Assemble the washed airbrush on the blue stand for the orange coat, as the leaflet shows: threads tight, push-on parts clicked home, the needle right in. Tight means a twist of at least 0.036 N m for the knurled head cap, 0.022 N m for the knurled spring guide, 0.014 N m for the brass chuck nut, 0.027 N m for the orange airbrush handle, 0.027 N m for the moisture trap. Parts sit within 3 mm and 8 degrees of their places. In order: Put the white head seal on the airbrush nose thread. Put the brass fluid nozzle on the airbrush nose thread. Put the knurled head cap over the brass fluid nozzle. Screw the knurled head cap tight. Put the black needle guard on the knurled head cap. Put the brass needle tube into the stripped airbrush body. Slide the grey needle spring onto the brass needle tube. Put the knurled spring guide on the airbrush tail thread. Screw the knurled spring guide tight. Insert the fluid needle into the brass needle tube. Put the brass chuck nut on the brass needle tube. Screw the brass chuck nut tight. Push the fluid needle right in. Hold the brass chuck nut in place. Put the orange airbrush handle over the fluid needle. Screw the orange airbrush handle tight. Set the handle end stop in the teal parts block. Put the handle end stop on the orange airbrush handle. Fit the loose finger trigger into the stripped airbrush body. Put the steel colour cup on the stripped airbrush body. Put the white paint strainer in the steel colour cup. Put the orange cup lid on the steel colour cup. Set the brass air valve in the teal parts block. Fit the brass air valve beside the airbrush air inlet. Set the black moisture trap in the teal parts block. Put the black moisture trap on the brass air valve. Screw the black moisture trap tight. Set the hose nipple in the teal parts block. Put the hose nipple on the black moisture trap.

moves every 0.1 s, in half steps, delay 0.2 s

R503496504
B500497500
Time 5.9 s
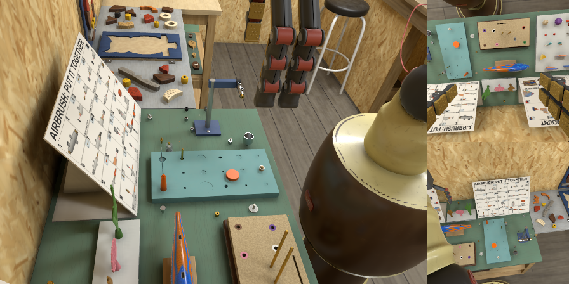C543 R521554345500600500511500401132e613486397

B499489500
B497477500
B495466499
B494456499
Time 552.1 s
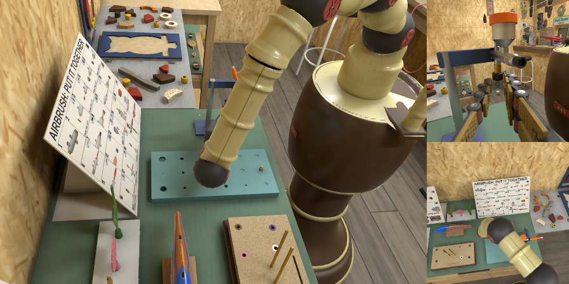C543 R532649456521500598598500479020e554556419

R512492503502416501500
R511492505501412503500
R510492507501416503500
R508492506502422501500
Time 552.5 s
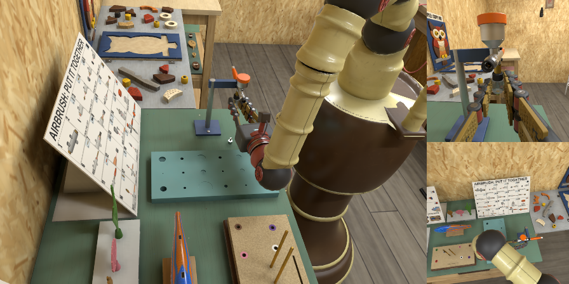C543 R533649456467501594594500533020e571548411

R507492508502434501500
R506492507501444503500
R504494506499456502500
R505494504499466502514
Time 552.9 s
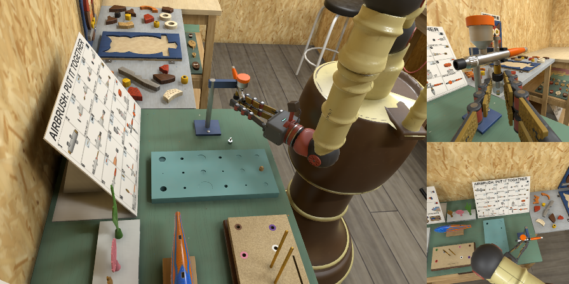C543 R535649457424501565565499576020e585544408

R503494504499482502500
hold
hold
hold
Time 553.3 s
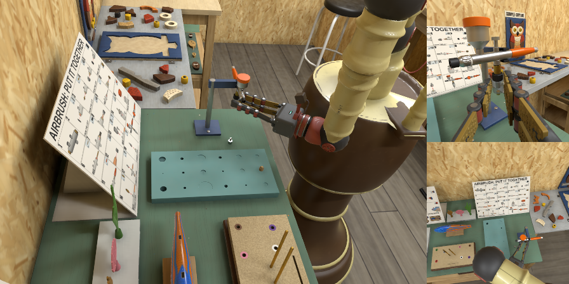C543 R535649457412501547547500588021e587546409

hold
R501496503499504502500
R502498501500516500500
R500500500500530500500
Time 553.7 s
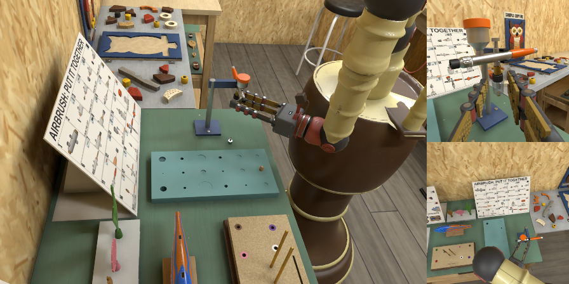C543 R535649457412500548548500588034e587546409

R497500496500548500500
R495500496500564500500
R494500495500584500500
R494498499500596500500
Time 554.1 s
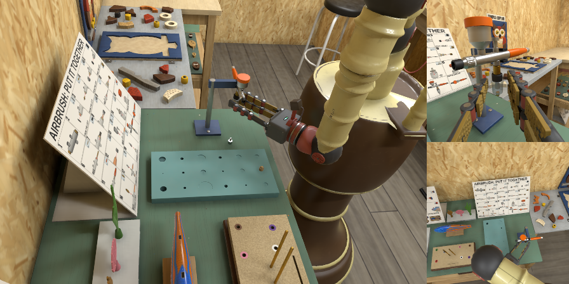C543 R535649457427500568568500573034e586545408

R491498500500602500500
R492498503500602500500
R494498504500592500500
R496496505500578500500
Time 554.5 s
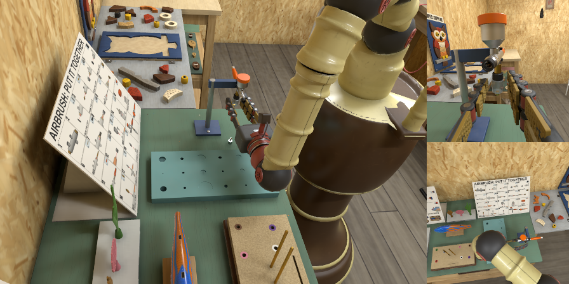C543 R533649455484500599599500516034e571549410

R497494505500560500500
R500494504502544501484
R502496505502524501500
R503498504
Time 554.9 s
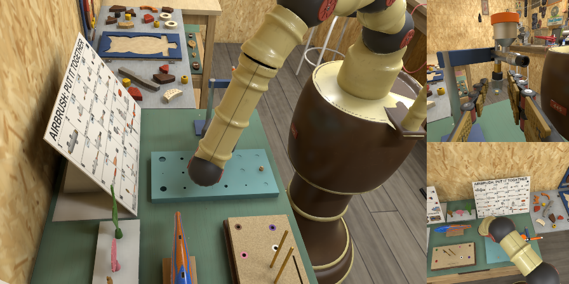C543 R531649456534501594594499466034e553557420

hold
R502496501500500500500
hold
hold
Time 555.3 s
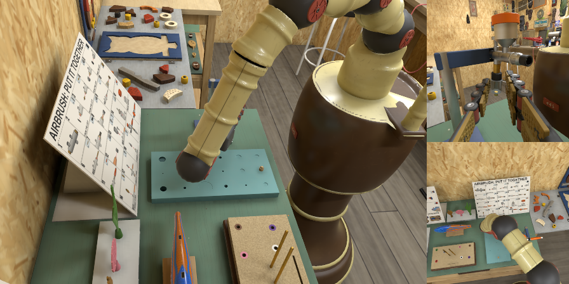C543 R531649456540500592592500460023e550559423

R501496503500500500496
hold
hold
hold
